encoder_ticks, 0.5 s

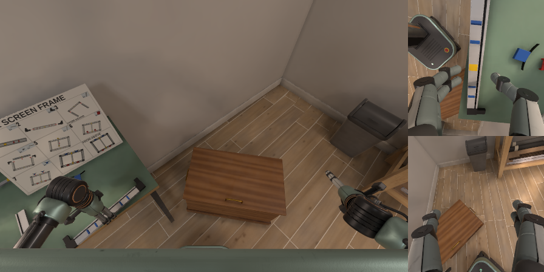R joints -47 60 126 -7 -64 -162, 336 -484 153, 50 -46 -73, -77 -63 -13, 126, tips 0 -75 146, 12 74 147, -12 74 147. L joints -25 34 112 30 -82 -120, 295 369 52, 2 1 -100, 67 74 2, 53, tips 0 36 146, 12 -34 147, -12 -35 147. Torso joints 871. Base. Head 0 56. Camera 122 0 801, 56 0 -83, 0 -100 0
1514,2731,3482,1965,1315,200,126,0,-75,146,12,74,147,-12,74,147,1758,2437,3325,2388,1112,686,53,0,36,146,12,-34,147,-12,-35,147,871,0,0,2048,2049,2685

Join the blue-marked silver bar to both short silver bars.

1514,2731,3482,1965,1315,200,126,0,-75,146,12,74,147,-12,74,147,1758,2433,3313,2386,1119,662,53,0,36,146,12,-34,147,-12,-35,147,871,0,0,2048,2049,2685
